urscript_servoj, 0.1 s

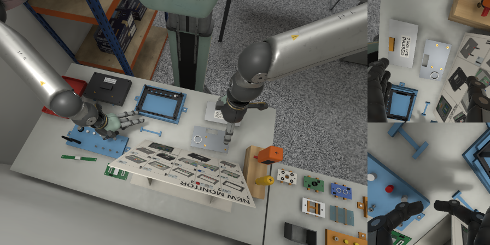R joints 88 31 -118 95 -59 5 14, 488 -151 52, -11 11 -99, -75 64 16, 15, tips 0 -17 129, 23 102 129, 0 16 131, -23 102 129. L joints 117 53 -129 133 -68 1 -4, 383 260 187, -1 1 -100, 98 19 -1, 126, tips 0 76 145, 23 -74 147, 0 -74 147, -23 -74 147. Torso joints 825. Base. Camera 642 184 789, -33 -11 -94, -26 97 -2
servoj([1.5429, 0.5410, -2.0570, 1.6504, -1.0270, 0.0865, 0.2395]) # right
rq_move(224) # right
set_thumb([0.000, -0.017, 0.129]) # right
set_index([0.023, 0.102, 0.129]) # right
set_middle([0.000, 0.016, 0.131]) # right
set_ring([-0.023, 0.102, 0.129]) # right
servoj([2.0459, 0.9242, -2.2472, 2.3283, -1.1826, 0.0177, -0.0709]) # left
rq_move(0) # left
set_thumb([0.000, 0.076, 0.145]) # left
set_index([0.023, -0.074, 0.147]) # left
set_middle([0.000, -0.074, 0.147]) # left
set_ring([-0.023, -0.074, 0.147]) # left
set_torso([0.825])
set_base([0.000, 0.000, 0.0000])

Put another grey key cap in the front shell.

servoj([1.5286, 0.5590, -2.0432, 1.5492, -1.0287, 0.1257, 0.2644]) # right
set_index([0.023, 0.102, 0.130]) # right
set_ring([-0.023, 0.102, 0.130]) # right
servoj([2.0444, 0.9239, -2.2481, 2.3283, -1.1818, 0.0158, -0.0710]) # left
set_base([0.000, 0.000, 0.0001])
